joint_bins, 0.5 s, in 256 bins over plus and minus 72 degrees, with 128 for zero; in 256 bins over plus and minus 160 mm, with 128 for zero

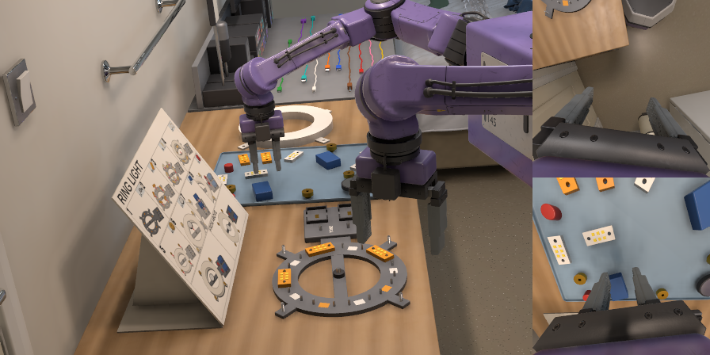R joints 119 81 48 94 -59 -91 -40, 464 -494 57, 0 1 -100, -98 20 0, 40. L joints 152 57 40 102 84 110 -139, 472 328 281, 0 0 -100, -72 69 0, 94. Torso joints 651. Base. Camera 855 1316 868, -19 -89 -41, -96 26 -12

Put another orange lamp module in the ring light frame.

128 132 126 98 133 127 91 108 128 128 128 128 128 128 128 255 128 128 128 128
